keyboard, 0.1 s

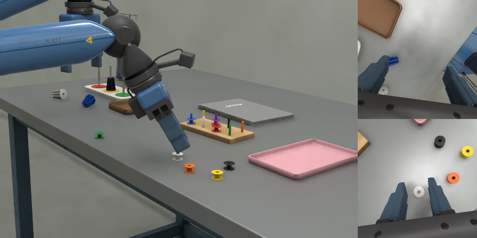R 7 286 915, 50 87 5, 10 0 -100, 37. L -234 198 1241, 1 100 0, -56 1 -83, 94. Camera 323, 1 26 97, 100 -2 0

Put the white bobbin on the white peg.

R> f4 s1
